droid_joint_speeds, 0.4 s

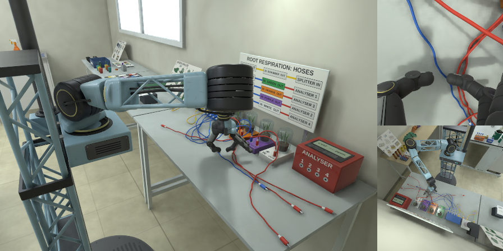R joints 58 78 71 118 89 -68 -92, 634 -61 39, 5 -3 -100, 88 -48 5, 22, tips 0 -24 158, 30 125 157, 0 22 160, -30 125 157. Torso joints 608. Base. Camera -23 -839 659, 46 78 -43, 86 -51 0

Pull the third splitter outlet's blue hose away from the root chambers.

[-0.01, 0.02, -0.04, -0.02, -0.03, 0.02, 0.00, 0.85, 0.000, 0.000, 0.000, 0.000, 0.000, 0.000, 0.000, 0.000, 0.000, 0.000, 0.000, 0.000, 0.000, 0.000, 0.000, 0.000]
